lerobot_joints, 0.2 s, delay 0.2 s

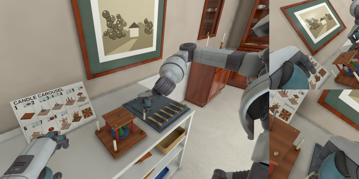R joints 118 19 -102 121 50 -98 117, 608 85 156, 5 -1 -100, 97 -25 5, 1, tips 21 42 153, 24 71 155, 9 56 78. L joints 28 50 43 99 104 -89 -46, 560 600 296, 37 -35 -86, -61 60 -51, 62, tips 22 -17 153, 30 -99 154, 6 -99 154. Torso joints 449. Camera 224 640 664, 56 -68 -47, -77 -63 -2
{"right_j1.pos": 117.5, "right_j2.pos": 19.2, "right_j3.pos": -101.6, "right_j4.pos": 120.6, "right_j5.pos": 49.7, "right_j6.pos": -98.3, "right_j7.pos": 117.0, "right_grip.pos": 1, "right_thumb_x.pos": 21.3, "right_thumb_y.pos": 42.3, "right_thumb_z.pos": 152.8, "right_index_x.pos": 24.3, "right_index_y.pos": 70.7, "right_index_z.pos": 154.6, "right_middle_x.pos": 9.0, "right_middle_y.pos": 56.0, "right_middle_z.pos": 78.5, "left_j1.pos": 28.4, "left_j2.pos": 50.3, "left_j3.pos": 42.8, "left_j4.pos": 98.7, "left_j5.pos": 103.8, "left_j6.pos": -88.6, "left_j7.pos": -46.0, "left_grip.pos": 52, "left_thumb_x.pos": 21.5, "left_thumb_y.pos": -17.1, "left_thumb_z.pos": 153.3, "left_index_x.pos": 29.7, "left_index_y.pos": -99.4, "left_index_z.pos": 154.5, "left_middle_x.pos": 6.0, "left_middle_y.pos": -98.8, "left_middle_z.pos": 154.5, "t1.pos": 448.9}

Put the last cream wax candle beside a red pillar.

{"right_j1.pos": 116.2, "right_j2.pos": 8.4, "right_j3.pos": -101.2, "right_j4.pos": 116.0, "right_j5.pos": 53.3, "right_j6.pos": -104.8, "right_j7.pos": 126.5, "right_grip.pos": 0, "right_thumb_x.pos": 23.3, "right_thumb_y.pos": 55.6, "right_thumb_z.pos": 148.8, "right_index_x.pos": 26.5, "right_index_y.pos": 56.7, "right_index_z.pos": 149.6, "right_middle_x.pos": 9.0, "right_middle_y.pos": 56.1, "right_middle_z.pos": 78.4, "left_j1.pos": 28.4, "left_j2.pos": 50.3, "left_j3.pos": 42.9, "left_j4.pos": 98.8, "left_j5.pos": 103.8, "left_j6.pos": -88.6, "left_j7.pos": -45.9, "left_grip.pos": 52, "left_thumb_x.pos": 21.7, "left_thumb_y.pos": -17.0, "left_thumb_z.pos": 153.3, "left_index_x.pos": 29.7, "left_index_y.pos": -99.7, "left_index_z.pos": 154.8, "left_middle_x.pos": 6.0, "left_middle_y.pos": -99.0, "left_middle_z.pos": 154.5, "t1.pos": 448.0}
